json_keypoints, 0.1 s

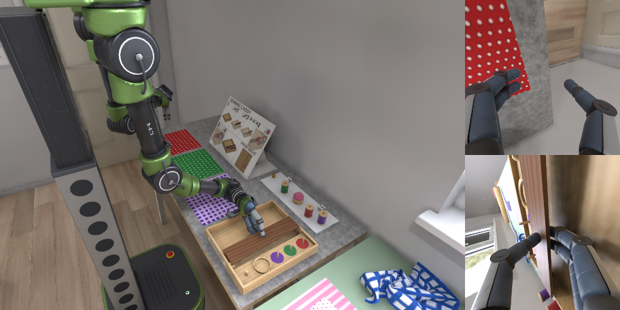R 387 -399 52, 2 -87 -50, -1 50 -87, 2, tips 0 -10 144, 12 9 146, -12 8 147. L 375 597 138, 8 37 -93, 21 90 38, 69, tips 0 44 146, 12 -43 146, -12 -43 146. Base. Camera -36 -910 837, 42 72 -56, 86 -50 0
{"right": {"points": [384.1, -295.5, 111.7, 386.8, -404.8, 61.0, 386.5, -394.0, 42.3], "thumb": [0.0, -10.4, 144.4], "index": [11.5, 8.5, 146.2], "middle": [-11.5, 8.1, 146.7]}, "left": {"points": [365.0, 552.5, 248.6, 384.3, 637.1, 154.4, 365.6, 556.4, 120.6], "thumb": [0.0, 44.0, 145.6], "index": [11.5, -42.5, 146.5], "middle": [-11.5, -42.5, 146.5]}, "base": [0.0, 0.0, 0.000]}

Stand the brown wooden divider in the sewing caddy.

{"right": {"points": [384.4, -300.6, 130.1, 387.0, -409.0, 77.7, 386.7, -398.8, 60.5], "thumb": [0.0, 9.1, 134.9], "index": [11.5, -6.8, 138.9], "middle": [-11.5, -8.3, 138.5]}, "left": {"points": [365.2, 552.6, 248.4, 384.5, 637.4, 154.3, 365.7, 556.5, 120.3], "thumb": [0.0, 43.6, 144.9], "index": [11.5, -42.9, 146.5], "middle": [-11.5, -42.9, 146.5]}}
